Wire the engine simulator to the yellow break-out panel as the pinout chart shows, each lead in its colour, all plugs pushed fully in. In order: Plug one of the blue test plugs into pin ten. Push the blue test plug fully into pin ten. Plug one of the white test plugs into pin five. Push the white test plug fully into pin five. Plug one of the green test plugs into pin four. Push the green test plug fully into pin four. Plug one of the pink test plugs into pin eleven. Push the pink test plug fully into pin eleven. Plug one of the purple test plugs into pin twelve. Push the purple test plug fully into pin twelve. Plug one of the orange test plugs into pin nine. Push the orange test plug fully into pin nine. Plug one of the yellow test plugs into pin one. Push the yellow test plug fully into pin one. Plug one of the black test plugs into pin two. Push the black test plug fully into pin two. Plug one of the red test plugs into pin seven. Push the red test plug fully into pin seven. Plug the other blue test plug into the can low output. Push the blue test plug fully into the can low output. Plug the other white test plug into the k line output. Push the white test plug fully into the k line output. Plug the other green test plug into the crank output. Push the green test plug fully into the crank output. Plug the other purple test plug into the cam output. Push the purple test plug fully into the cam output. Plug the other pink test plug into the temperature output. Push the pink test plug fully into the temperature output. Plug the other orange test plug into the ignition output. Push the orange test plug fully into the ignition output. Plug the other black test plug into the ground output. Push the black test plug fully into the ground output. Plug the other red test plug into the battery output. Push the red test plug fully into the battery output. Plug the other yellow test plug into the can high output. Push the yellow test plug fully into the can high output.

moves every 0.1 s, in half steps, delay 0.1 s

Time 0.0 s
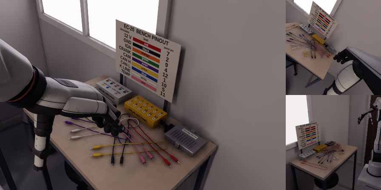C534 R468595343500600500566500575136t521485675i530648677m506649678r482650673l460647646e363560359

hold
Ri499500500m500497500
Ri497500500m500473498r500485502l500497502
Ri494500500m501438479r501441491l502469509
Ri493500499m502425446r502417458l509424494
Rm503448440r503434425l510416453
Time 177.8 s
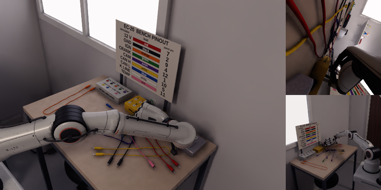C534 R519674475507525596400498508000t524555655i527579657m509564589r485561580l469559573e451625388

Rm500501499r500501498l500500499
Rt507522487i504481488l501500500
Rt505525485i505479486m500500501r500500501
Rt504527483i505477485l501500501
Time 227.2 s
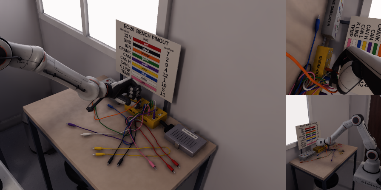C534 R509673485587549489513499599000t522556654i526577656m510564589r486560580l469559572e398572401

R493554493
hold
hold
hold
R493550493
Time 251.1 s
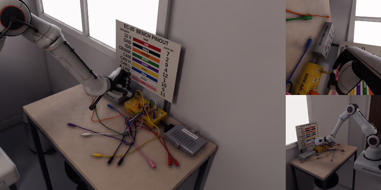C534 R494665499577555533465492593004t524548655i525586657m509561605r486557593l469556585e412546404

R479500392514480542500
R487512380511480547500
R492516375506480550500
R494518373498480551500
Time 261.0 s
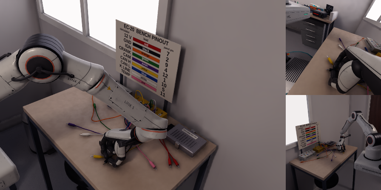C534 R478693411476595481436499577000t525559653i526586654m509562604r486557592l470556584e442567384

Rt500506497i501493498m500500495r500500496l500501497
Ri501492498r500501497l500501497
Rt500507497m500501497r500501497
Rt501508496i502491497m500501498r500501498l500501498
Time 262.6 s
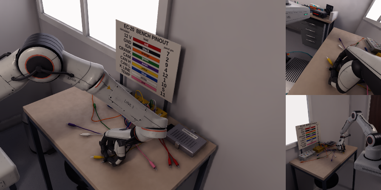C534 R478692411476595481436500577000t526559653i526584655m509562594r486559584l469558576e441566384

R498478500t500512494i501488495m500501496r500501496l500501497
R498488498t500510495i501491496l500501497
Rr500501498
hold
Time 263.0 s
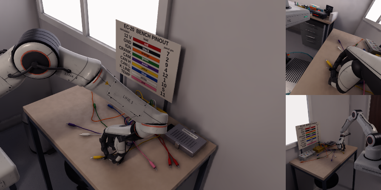C534 R478688411476595481436500577000t525558654i525584656m509564590r486560580l469559573e440564383

hold
hold
R498494500502500500500
R498488500504502499500
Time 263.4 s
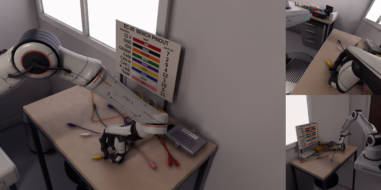C534 R478688411476595481436500577000t525559654i526584656m509564590r486561580l469559572e440564383

R501478504507506497500
R502472508515510495500
R505466513527516493500
R504466520537520489500t501511494i502489495
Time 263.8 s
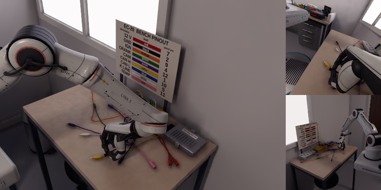C534 R478684412478597488439496579000t525559654i526584656m509564590r486561580l469559572e438560381

R507466525542526486500t501514492i502487493
R506466531544530483500t502516490i503485492
R506466533545532481500t502519489i503483491
R505466538543534480500t503521487i504480489
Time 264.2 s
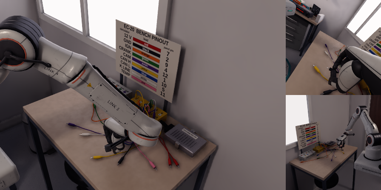C534 R481676421491597524455474586000t525559654i526584655m509564590r486561580l469559572e431551372

R506466542540534476500t503523485i505478487
R505464548535536473500
R506462554531536470500t503524485i505477487
R507460558526536464500
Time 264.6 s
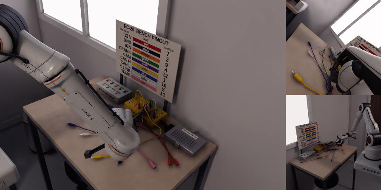C534 R483669430513587547469459586000t526559654i525584655m509564590r486561580l469559572e425546370

R508458564519536460500
R509456569510534457500
R510456575503532455500
R511460577498530456500
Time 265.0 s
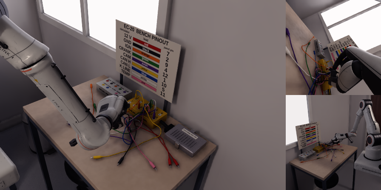C534 R488659444549572550480454586000t526559654i525584656m509564590r486561580l469559572e414538375

R514468581491528455500
R514474583486526458500
R517484586481524463500
R519490590477524466500
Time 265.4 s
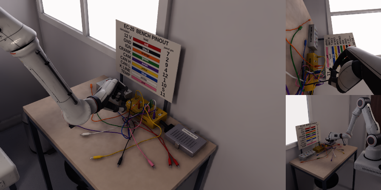C534 R493651462580552529487467594000t526559654i526583656m509564590r486561580l469559572e404535389

R520496592476524470500
R522498594475526476500
R525498597476528480500
R529502596477528484500
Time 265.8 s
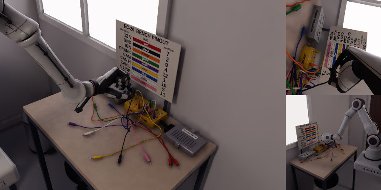C534 R499650480592539504502486599000t526559654i526583656m509564590r486561580l469559572e402540405

R536508591480528490500
R536512572487524494500
R534516550491518498500
R526514530496510499500
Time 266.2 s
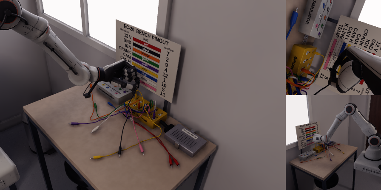C534 R507652496593532480522499598000t526559654i526583656m509564590r486561580l469559572e404551420

R517512513500504498500
R507506505
Rt502521487i504481489m500501499r499501499l500500499
R500498500t502517490i503485492m500501497r499501497l500501498
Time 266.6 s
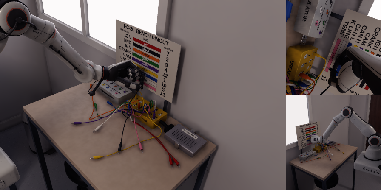C534 R510655498592531475526500597000t526559654i526583656m509564589r486561580l469559572e405554423

Rt501513493i502489495m500501497r499501497
Rt501511494m500500499r500501499
Ri502490495m500500501r500500501l501500501
hold
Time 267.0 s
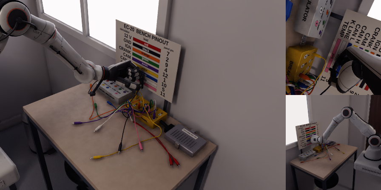C534 R510655499592531476525500597000t526558655i526583656m509565587r486562577l468560570e405554423

R502498498
hold
hold
hold
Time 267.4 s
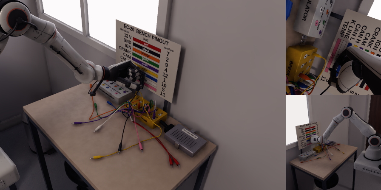C534 R511655499592531476525500597000t526558655i526583656m509565588r486561579l468560571e405555423

hold
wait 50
R498512498498500498500
R493526497495500497500
R482530493497500494500t501513493i502488494m500499501l501499501
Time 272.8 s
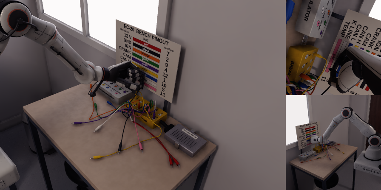C534 R510658498592530475525501597000t526558655i526584656m509565588r486561579l468560571e406556425

R471520487t501512494i502489495
R468512480498500498500t501513493i502488494
R474502481t501515491i502486493
R495502493t502518489i503483491
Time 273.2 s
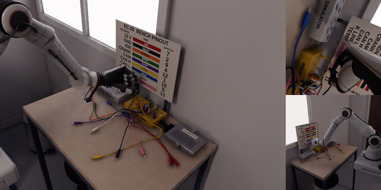C534 R505661496593527475525502597000t526559655i525583656m509564589r486561579l469559572e405557426

R513502504t502520488i504481490
R524502510
R522502510t501516491i502485492m500501498r500501499l500501499
Rt501511494i500489495
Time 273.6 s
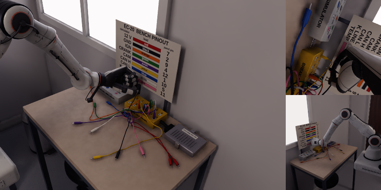C534 R508662497593527475526502597000t526559655i528583656m509564589r486561579l469559572e406558426

R504498499t501511494m500500499
Rm500500501l501499501
hold
hold
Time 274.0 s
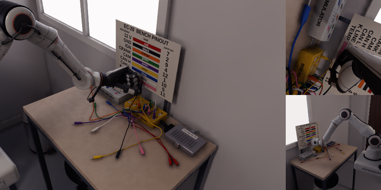C534 R509662498593527475525502597000t525559655i526583656m509565588r486562578l468560572e406559426

Rr500499501
hold
hold
R506510499501500504500
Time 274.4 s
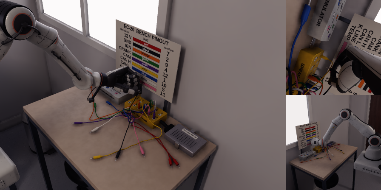C534 R509662498593527475525502597000t525559655i526583656m509565588r486561579l469559572e406559426

R510522500501500506500
R506528499
R496526499
R493516497
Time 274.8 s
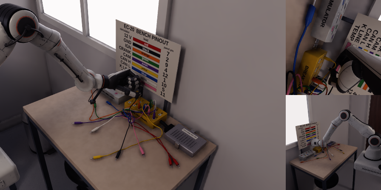C534 R510667498592530475526502597000t525559655i526583656m509565588r486561579l469559572e408561427

hold
R500498498
hold
hold
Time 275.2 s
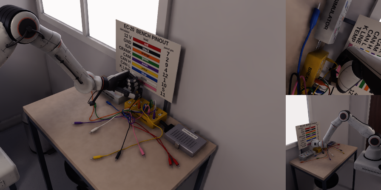C534 R509669498592530475525502597000t525559655i526583656m509565588r486561579l469559572e408562428

R496504499
R493510497502500498500
R495512497
R497512496
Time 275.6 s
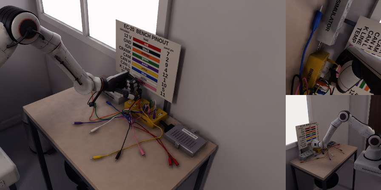C534 R508670498592529475525501597000t525559655i526583656m509565588r486561579l469559572e408563429

R500508498t501512493m500499501
R500508498
R500506498
R500506498
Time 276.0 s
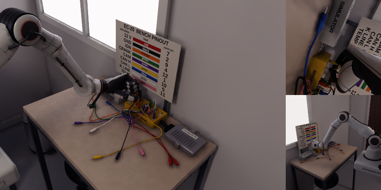C534 R508673498592529475525501597000t525559655i526583656m509564589r486561579l469559572e409565430

R502508498t501513493i502488494
R501510496t502516491i503485492
R500510498t503519489i503482490
R498510498t504521488i503480489
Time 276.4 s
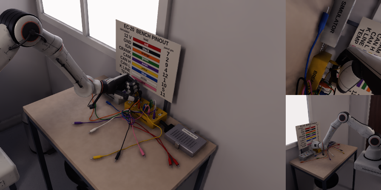C534 R509673498593529475525501597000t524559655i526584657m509564589r486561579l469559572e409566430

R497512496t505523486i504478487
R495512495t506526484i505475485
R497512494
R498514492
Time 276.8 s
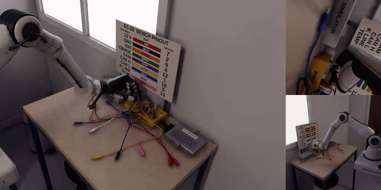C534 R508673498593529476525501597000t522560655i526584657m509564589r486561579l469559572e409566431

R501514494
hold
hold
hold
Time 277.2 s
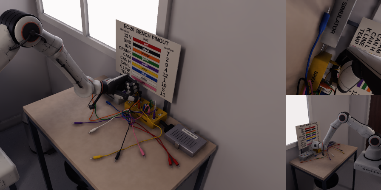C534 R509674498593529476525501597000t522560654i527584657m509564589r486561579l469559572e409566431

hold
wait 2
R499504496
R500496498500500500500
R500492498
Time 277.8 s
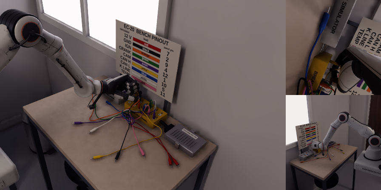C534 R508673498592529476525501597000t522560655i527584657m509564589r486561579l469559572e409566430

R500490498
Rt505522487i503478487m500501499r499501499
Rt504518490i502482490m500501497r499502497l500501498
Rt503514492i501486492
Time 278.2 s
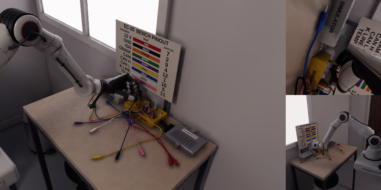C534 R509672498593529476525501597000t523560655i527584657m509564589r486561579l469559572e409565430

Rt503512493i502487493m500500499r500500499l500500499
Rm500500501r500499501l501500501
hold
hold
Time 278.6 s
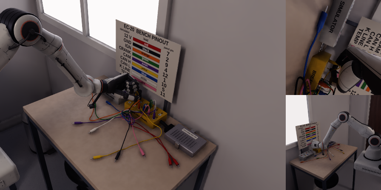C534 R509672498593529476525501597000t523559655i526584657m509565587r486562578l468560571e409565430

Rm500499501l501499501
R502498498
R504498497
R504500497
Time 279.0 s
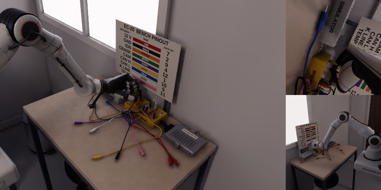C534 R509672498593529476525501597000t523559655i526584657m509564588r486561579l468559572e409565430

R502504498
R500506498
R500506498
R500506498t503514493i502486493m500500501
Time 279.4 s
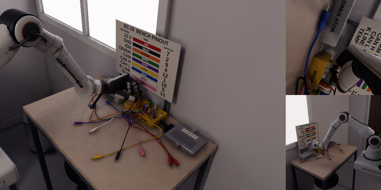C534 R509673498593529476525501597000t523559655i526584657m509564588r486561579l468559572e410566430

R501506496t504516491i503484491
R500506498t505519489i504482489
Rt505521487i504479488
R498506498t505523485i504477486
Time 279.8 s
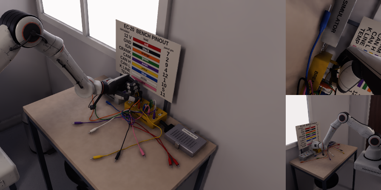C534 R509674498593529476525501597000t523559655i526584657m509564589r486561579l468559572e410566431

R495508495t505526484i501474484
hold
R499504494t507525484i503473483
hold
